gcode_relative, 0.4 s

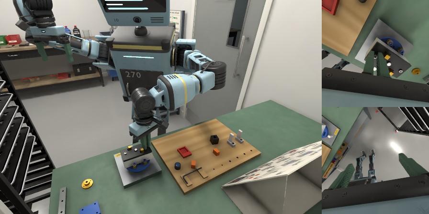R 410 -257 410, 0 0 -100, 0 -100 0, 110. L 534 140 115, 0 0 -100, 85 -53 0, 9. Base. Camera 1008 296 603, -83 -16 -53, -19 98 0

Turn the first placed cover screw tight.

T2 G91 G1 X0.3 Y-0.3 Z-0.2 A0.1 B-0.2 C-44.2 S0.2
